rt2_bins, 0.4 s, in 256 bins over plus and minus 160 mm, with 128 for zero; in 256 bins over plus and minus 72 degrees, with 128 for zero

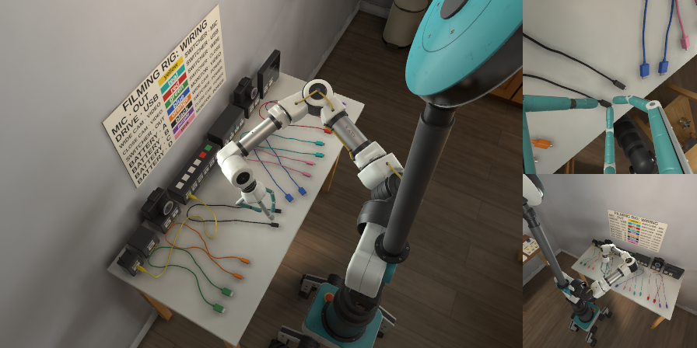R 419 -93 53, -35 -14 -93, -86 -35 37, 24, tips 0 -29 167, 11 7 200, -12 7 200. Base. Camera 146 500 1367, 25 -47 -85, -88 -47 0

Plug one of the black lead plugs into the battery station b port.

0 138 107 105 128 128 123 220 128 128 128 128 128 128 128 128 128 128 128 128
